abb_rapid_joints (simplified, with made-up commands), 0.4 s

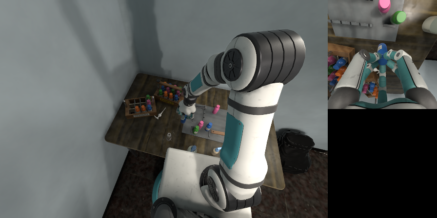R joints -21 27 127 0 26 -106, 443 150 160, 1 0 -100, -61 79 0, 18, tips 0 -17 146, 17 -5 146, 11 14 146, -9 14 146, -15 -5 146. Torso joints 742. Base. Camera 8 201 923, 51 10 -86, 20 -98 0
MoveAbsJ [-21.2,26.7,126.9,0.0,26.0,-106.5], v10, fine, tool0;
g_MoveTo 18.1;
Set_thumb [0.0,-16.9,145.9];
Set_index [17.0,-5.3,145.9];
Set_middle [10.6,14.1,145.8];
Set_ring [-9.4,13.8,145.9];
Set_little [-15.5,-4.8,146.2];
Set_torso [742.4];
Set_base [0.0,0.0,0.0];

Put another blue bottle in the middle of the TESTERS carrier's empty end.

MoveAbsJ [-26.3,26.8,122.6,-0.2,30.8,-84.0], v150, fine, tool0;
g_MoveTo 3.3;
Set_thumb [0.0,-5.0,139.7];
Set_index [0.0,0.3,136.6];
Set_middle [0.2,0.1,136.5];
Set_ring [0.8,-0.4,135.9];
Set_little [1.6,0.9,136.0];
Set_base [0.0,-0.1,0.0];
